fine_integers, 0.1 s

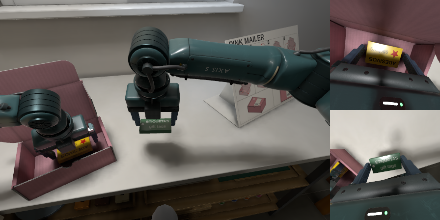R 422 25 124, 25 0 -97, 1 -100 0, 84. L 408 270 31, 29 17 -94, 51 -86 0, 107. Base. Head 0 40. Camera 114 0 420, 77 0 -64, 0 -100 0
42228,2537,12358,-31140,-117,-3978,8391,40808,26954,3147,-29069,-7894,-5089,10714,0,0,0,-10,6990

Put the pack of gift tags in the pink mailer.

42227,2539,12368,-31140,-119,-3982,7805,40557,26905,6147,-29073,-7905,-5108,10714,0,5,6,-3,6991
